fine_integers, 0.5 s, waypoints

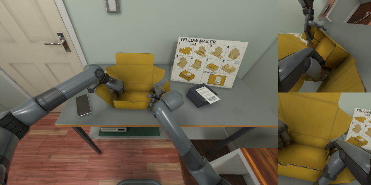R 550 -69 45, 18 40 -90, 97 -24 9, 96, tips 17 -19 118, 30 111 121, 6 117 120, -18 106 121. L 606 129 33, 26 -1 -97, 7 100 1, 4, tips 17 -34 123, 24 -54 126, 6 -55 124, -14 -43 57. Base. Head 0 47. Camera 127 -1 555, 68 0 -73, 0 -100 0
54998,-6923,4480,-22509,-17891,-5919,9600,1708,-1914,11816,2956,11053,12100,560,11700,12017,-1789,10581,12057,60573,12854,3343,1054,28752,47,409,1663,-3367,12297,2405,-5383,12592,560,-5468,12353,-1354,-4272,5679,0,0,0,-3,8202

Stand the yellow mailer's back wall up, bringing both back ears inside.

54985,-6668,3729,-22304,-17836,-5639,9600,1703,-1832,11813,2935,10946,12146,560,11093,12251,-1825,10559,12063,60733,12872,3199,1067,28766,35,4357,1668,-1439,12318,2590,-7539,12462,560,-7509,12473,-1325,-4077,6630,1,0,-1,-7,8202
